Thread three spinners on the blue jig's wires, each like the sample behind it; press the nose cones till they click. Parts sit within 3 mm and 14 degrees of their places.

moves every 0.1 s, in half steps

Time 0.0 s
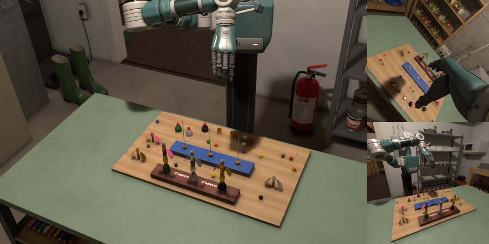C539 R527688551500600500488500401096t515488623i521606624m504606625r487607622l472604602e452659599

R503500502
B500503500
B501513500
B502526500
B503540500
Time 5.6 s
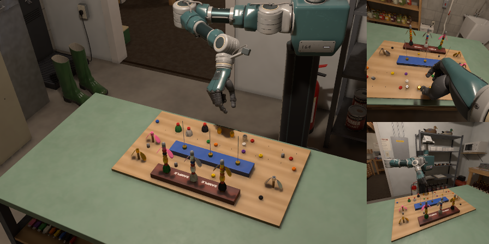C539 R525734559531590469429500430016t515525624i515568625m506543574r490540566l478539559e492690667

R427552527489522491500
R431550524491522492500
R440546523492520495500
R451540520492516497500
R464534515496512499500
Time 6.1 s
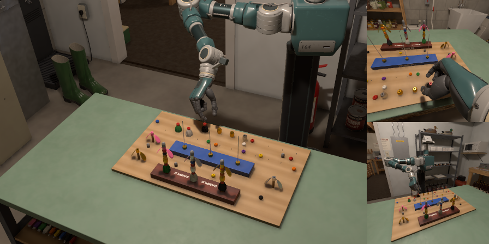C539 R509746564531584456418500443016t515525624i515568625m506543574r490540566l478539559e497688680

R478528507498508499500
R491520503
R499510502500502500500
hold
hold
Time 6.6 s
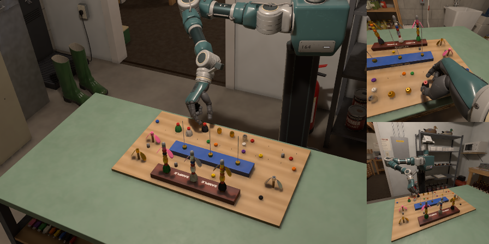C539 R505750566529584454416500446016t515525624i515568625m506543574r490540566l478539559e497689680

hold
hold
hold
R503498499
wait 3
R499510497t500504500i500496500
R498522496t500505500
R498522496i500495500
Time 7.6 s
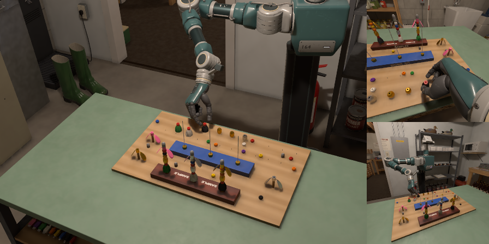C539 R505752565529584454416500446012t515528624i515566625m506543574r490540566l478539559e497689679

R500514500t500504500i501495500
Rt500503500i501495500
Rt500503500i501495500
Rt500504500i500495500
Ri500495500
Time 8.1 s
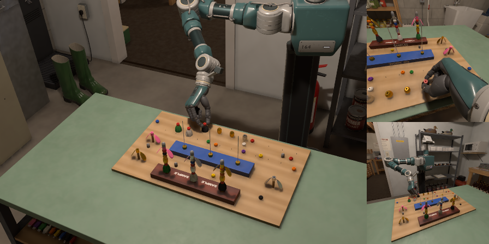C539 R505754565529584454416500446003t515533624i516559626m506543574r490540566l478539559e497689678

Rt499504500i500495500
R503498499t500503499i501496499r500500499
R503488499t501508497i502492496m500500498r500500497l501501498
R505478496t501514495i502487494m500500497
R511468483m500500497r500500497l501501497
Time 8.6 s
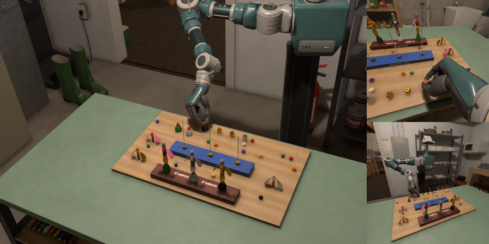C539 R505752564529584454416500446000t515534624i516556625m506544572r490540564l479539558e497689679

R519462467m500500497r500500497
R528454447t501513496m500500497r500500497l501500498
R534446434m500500497r500500497l500500498
R539440425m500500497r500500497l500500498
R542438422
